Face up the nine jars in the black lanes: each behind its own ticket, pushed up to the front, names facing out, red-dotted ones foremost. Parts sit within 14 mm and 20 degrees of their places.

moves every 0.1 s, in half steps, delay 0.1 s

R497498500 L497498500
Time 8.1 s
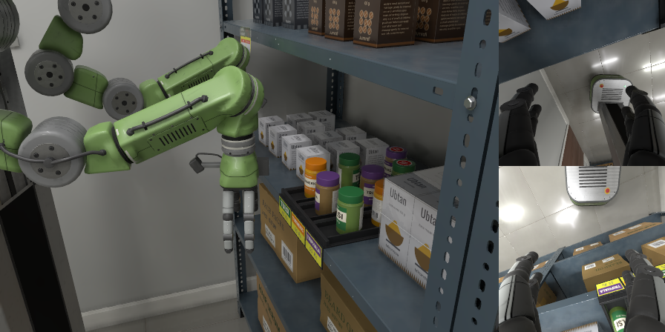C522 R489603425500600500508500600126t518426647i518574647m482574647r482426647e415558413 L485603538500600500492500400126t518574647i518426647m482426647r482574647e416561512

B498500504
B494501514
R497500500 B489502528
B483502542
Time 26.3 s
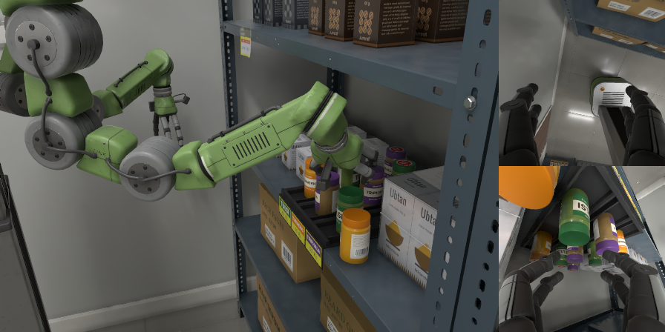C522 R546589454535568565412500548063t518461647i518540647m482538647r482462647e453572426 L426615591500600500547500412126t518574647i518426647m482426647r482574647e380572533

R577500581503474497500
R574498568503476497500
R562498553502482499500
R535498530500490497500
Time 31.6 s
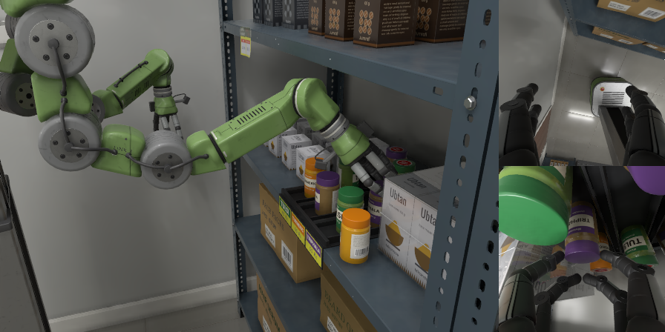C522 R567597454569571487519500598054t519466646i518536647m482511641r482489641e452575442 L426615591500600500547500412126t518574647i518426647m482426647r482574647e380572532

R499498498t500496500i500504500m500522504r500478504
Rt500502500i500499500m500513502r500487502
Ri500496500
hold
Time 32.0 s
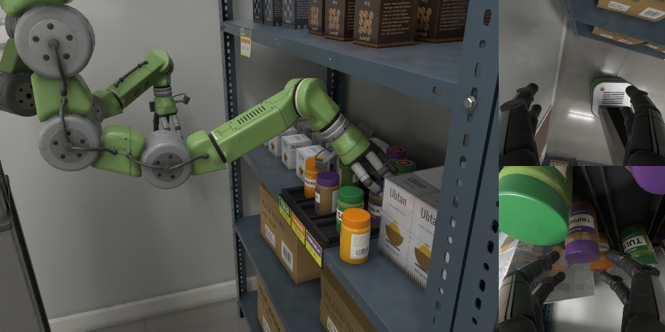C522 R567597454569571487519500598066t519460646i518542647m482536646r482464646e453575442 L426615591500600500547500412126t518574647i518426647m482426647r482574647e380572532

Rm500502500r500498500
hold
R486492501499494498500
R468480508500482500500
R451474522500466500500
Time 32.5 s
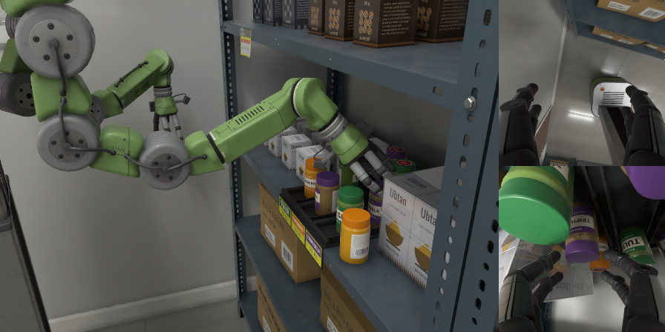C522 R566596454570571488516500599062t519461646i518539647m482539646r482461646e452575442 L426615591500600500547500412126t518574647i518426647m482426647r482574647e380572532

R442472540500454500500
R439478555500448500500
R442484568500444503500
R445490574500440503500
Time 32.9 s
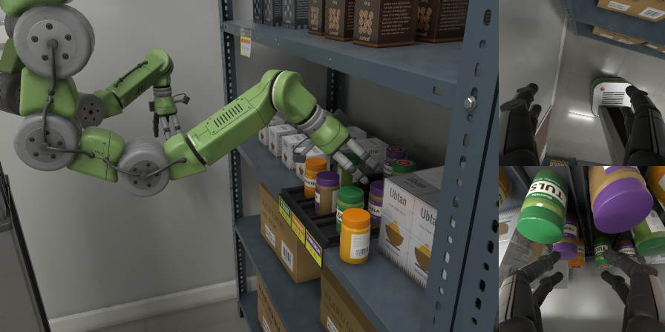C522 R554591464570571511484500599062t519461646i518539647m482539646r482461646e443577439 L426615591500600500547500412126t518574647i518426647m482426647r482574647e380572532

R446492576500440503500
R446494576501440502500
R446494576501440502500
R448496569501444502500
